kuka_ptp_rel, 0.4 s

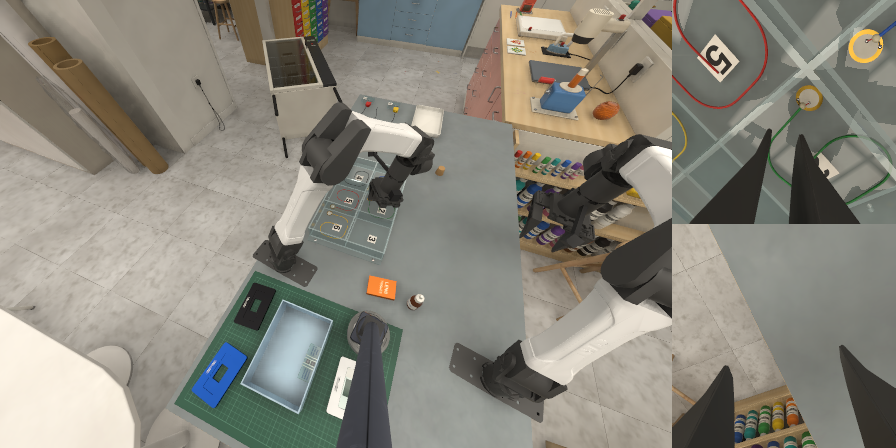R joints 0 27 72 83 88 2, 399 -293 117, -4 3 -100, 4 100 3, 75. L joints 32 31 85 79 94 -105, 386 163 42, -19 19 -96, 65 -71 -27, 18. Camera -99 34 632, 47 26 -84, 49 -87 0

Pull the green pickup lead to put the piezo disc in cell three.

L: PTP_REL {A1 0.00, A2 0.20, A3 1.11, A4 -1.26, A5 0.08, A6 -0.03}
